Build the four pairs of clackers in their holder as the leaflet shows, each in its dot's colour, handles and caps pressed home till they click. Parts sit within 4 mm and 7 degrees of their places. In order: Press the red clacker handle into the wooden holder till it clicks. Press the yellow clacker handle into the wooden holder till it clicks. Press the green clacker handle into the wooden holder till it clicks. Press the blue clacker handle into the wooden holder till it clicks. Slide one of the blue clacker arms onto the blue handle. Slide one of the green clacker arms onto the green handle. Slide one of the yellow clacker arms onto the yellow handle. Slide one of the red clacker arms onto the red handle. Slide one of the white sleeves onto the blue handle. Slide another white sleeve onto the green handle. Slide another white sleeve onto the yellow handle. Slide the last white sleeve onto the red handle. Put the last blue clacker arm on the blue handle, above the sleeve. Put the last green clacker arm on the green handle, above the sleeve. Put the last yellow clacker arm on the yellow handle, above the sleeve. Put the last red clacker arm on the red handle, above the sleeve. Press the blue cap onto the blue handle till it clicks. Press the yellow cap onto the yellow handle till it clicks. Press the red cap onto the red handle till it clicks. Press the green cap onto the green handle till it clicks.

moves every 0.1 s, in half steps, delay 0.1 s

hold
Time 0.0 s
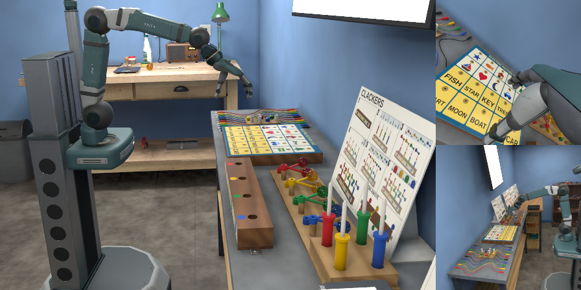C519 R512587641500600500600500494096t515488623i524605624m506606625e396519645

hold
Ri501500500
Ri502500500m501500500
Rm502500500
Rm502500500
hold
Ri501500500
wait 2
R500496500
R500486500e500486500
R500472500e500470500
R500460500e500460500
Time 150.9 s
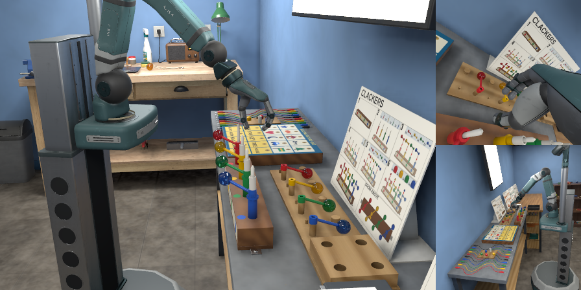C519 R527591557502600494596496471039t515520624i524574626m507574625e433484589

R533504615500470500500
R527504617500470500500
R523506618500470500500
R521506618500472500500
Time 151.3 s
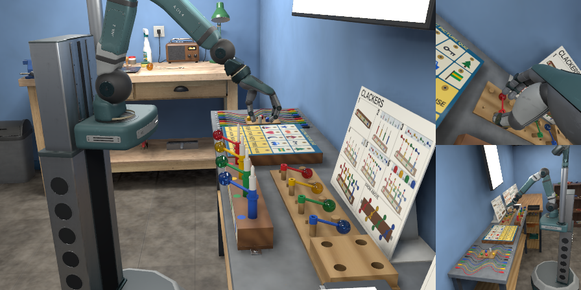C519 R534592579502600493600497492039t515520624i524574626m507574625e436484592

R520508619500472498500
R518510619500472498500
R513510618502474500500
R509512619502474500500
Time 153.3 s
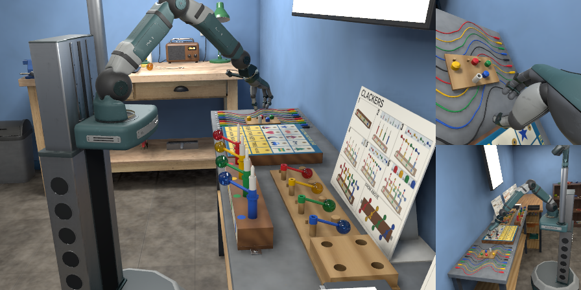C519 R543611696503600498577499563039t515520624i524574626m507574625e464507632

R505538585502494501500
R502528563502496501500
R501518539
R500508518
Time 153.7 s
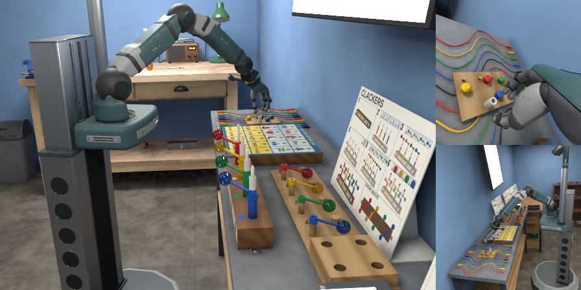C519 R544619713500600499574500567039t515520624i524574626m507574625e469519642

hold
hold
hold
R500508500500500500500t500505500i500495500m500495500
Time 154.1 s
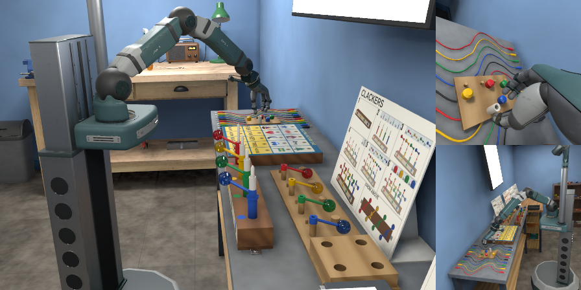C519 R544620716500600500574500567039t515520624i524574626m507574625e469521643

R500516498
R500524498t500505500i500494500m500495500
R500530498t500504500i500494500m500495500
R500526500t500504500i500494500m500495500
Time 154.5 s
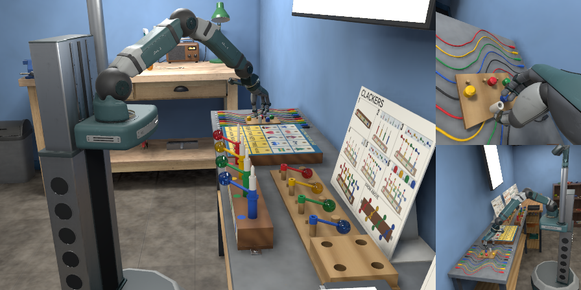C519 R544624715500600500574500567028t515525624i524568626m506569625e470522644

R500518500t500504500i500494500m500495500
R498510500t500504500i500494500m500495500
Rt500504500i500494500m500495500
R500500500t500504500i500494500m500495500
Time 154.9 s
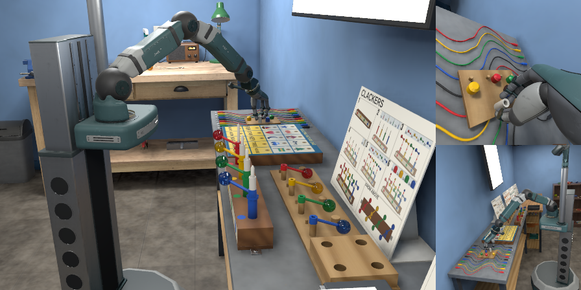C519 R543628715500600500574500567017t515529624i524561626m506562625e471525645

Rt500504500i500494500m500495500
Rt500505500i500494500m500495500
Rt499500500i500494500m500495500
Rt500503499i499497499m500499499
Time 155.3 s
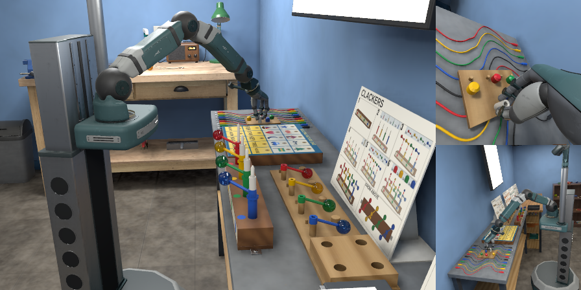C519 R544628716500600500574500567009t516532625i524555626m507557626e471525645

R500498498t500509497i499496497m500497498
R500488498t501515495i498495496m499496497
R500476500t502515495i499495496m499495497
R499468496500502500500t502514496i498493497m499494497
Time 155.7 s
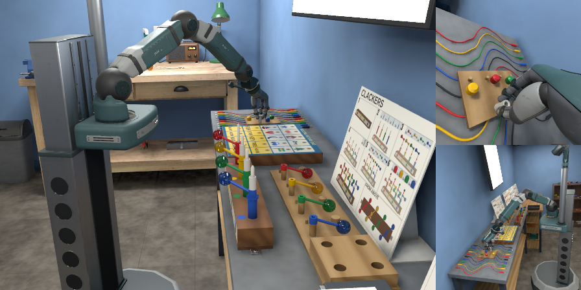C519 R544626715500600500574500567007t515534624i524554625m506557625e470524645

R497464488500504502500
R494460466502508501500
R490460441503512503500
R485460419503516505500
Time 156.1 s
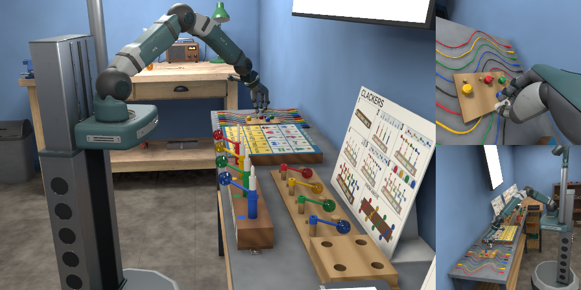C519 R543618711500600501577499564006t515534624i524554626m506557625e468518641

R484460405503518505500
R483462399503520503500
R482464395503520503500
R482466395503520503500
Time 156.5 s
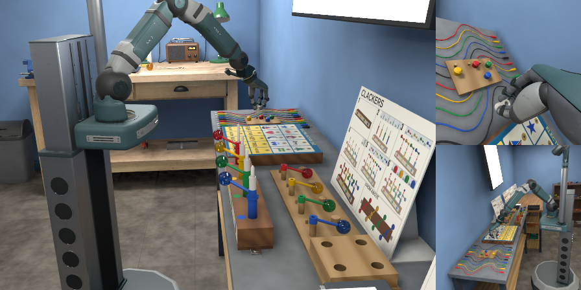C519 R539610691497600505585500553006t515535624i524554626m506557625e462505630

R484466395501518504500
R484466395500518502500
R483468393500518502500
R483468391499518502500
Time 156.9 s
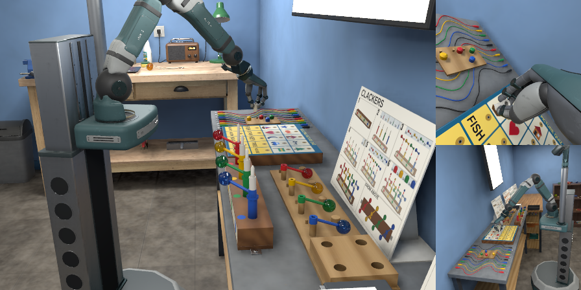C519 R535603669497600507591500540006t515535624i524554626m506557625e454495618

R483470393499518502500
R483470393499520502500
R483470391498520500500
R481472392498520500500
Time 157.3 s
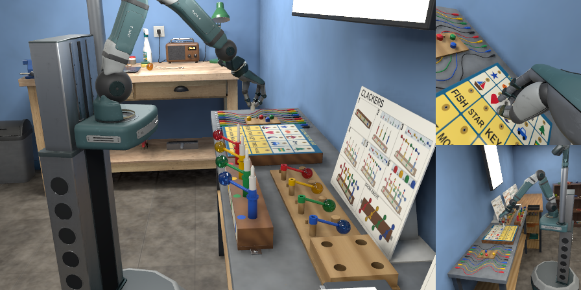C519 R530596648497600508596501527006t515535624i524554626m506557625e444488608

R480474390498520500500
R482474389498520500500
R482476389496522501500
R482478387496522501500
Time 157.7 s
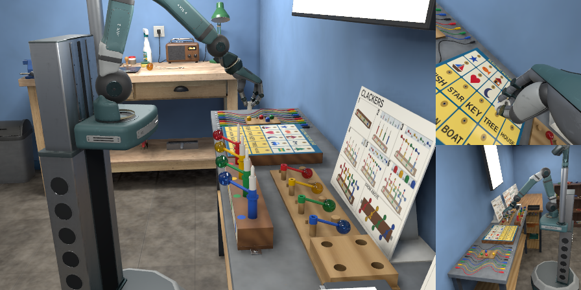C519 R526591626499600508599500512006t515535624i524554626m506557625e433484600

R482480387496522499500
R479480386496524499500
R479480386496524501500
R481484385494524501500
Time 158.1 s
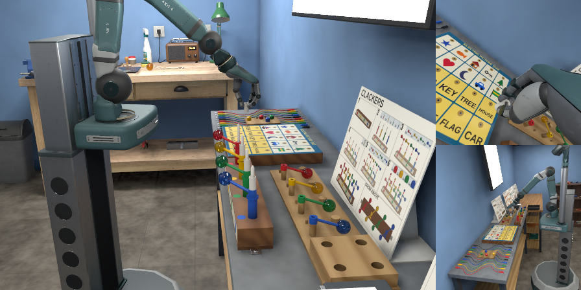C519 R522586603500600506600500495006t515535624i524554626m506557625e422482596

R479486386494524501500
R479488384494524501500
R479490384494524501500
R481492392494524501500
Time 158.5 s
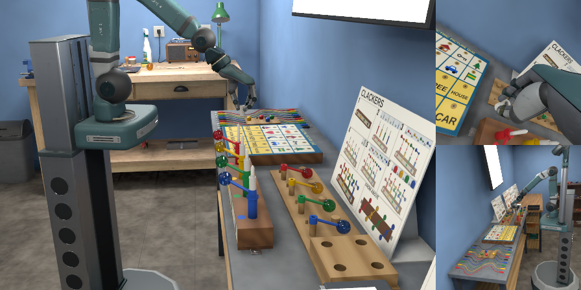C519 R517584581501600503598500478006t515535624i524554626m506557625e416482595

R482494404494520501500
R485496426496514501500
R491498451496510501500
R496498472
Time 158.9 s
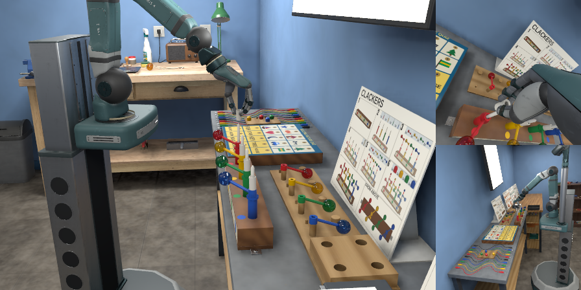C519 R514583565500600501594500465006t515535624i524554626m506557625e416482595

hold
R499500494
hold
hold
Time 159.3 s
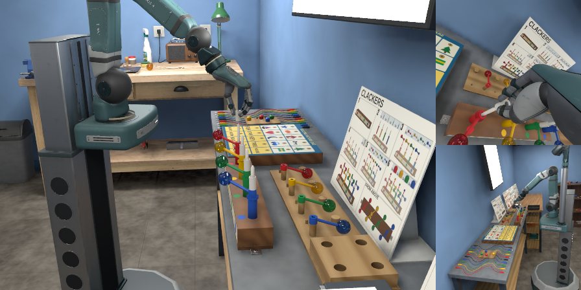C519 R514582562500600500593500464006t515535624i524554626m506557625e416482595

hold
R499506502496494501500
R499512506493488504500
R501514504t503512497i498491497
R502514501
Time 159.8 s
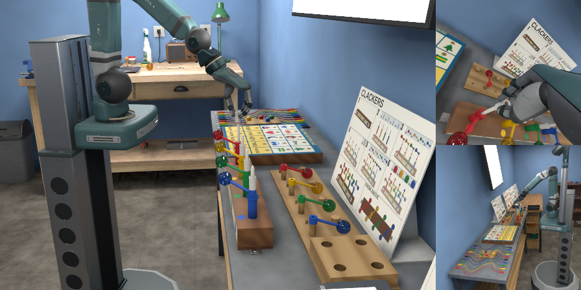C519 R513584563499600498595500469006t515535624i524554626m506557625e417482595

R500520500
R498526500
R500532500
R500538502
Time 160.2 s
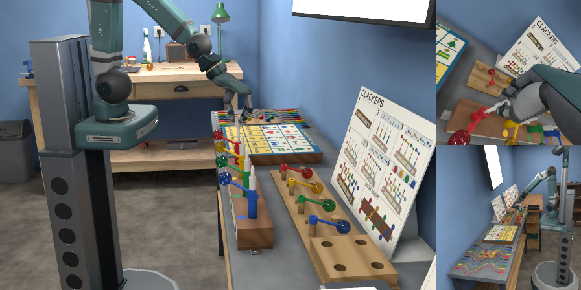C519 R514588563499600497595500469006t516534624i524554626m506556625e420482594

R500542502
R500540500
R498530500
R498520500t501513496
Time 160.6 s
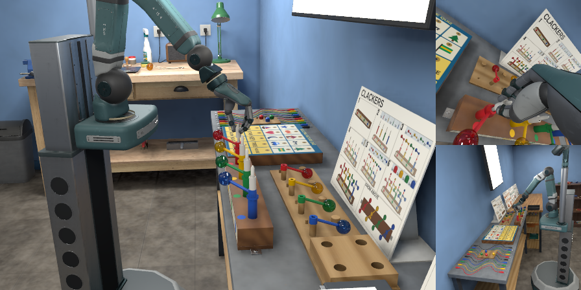C519 R514596563499600497595500470006t516534624i524554626m506557625e426483592

R500510500
hold
hold
Rt501510497i498493497m500495498
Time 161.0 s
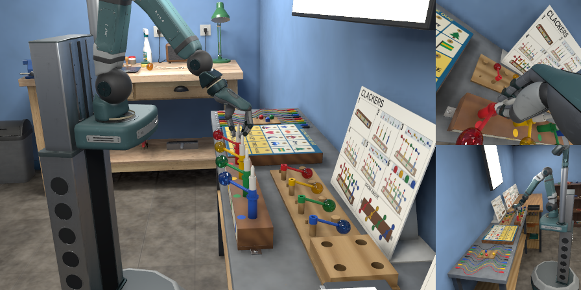C519 R514599563499600497595500470006t515534624i524554626m506557625e428483591

R500496500t500503499i499498499m500498499
R500484500t500499500i500501500m500501500
R500474500t500497500i500503500m500503500
R503472493t500495500i500505500m500505500
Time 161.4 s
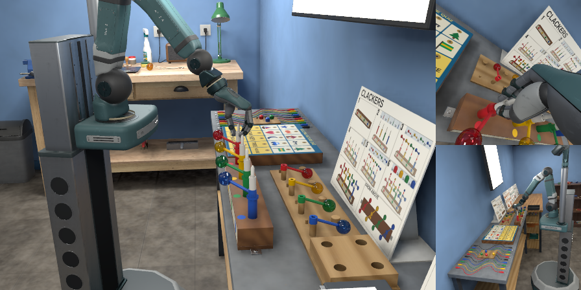C519 R514598563499600497595500470008t515533625i524555626m506558625e427483591

R508476480500504500500t500484500i502521500m500516500
R522488454500510500500t500474500i500529499m500525500
R535498430502514500500t500479500i499527499m500522500
R547508413502518500500i498514499m500514500
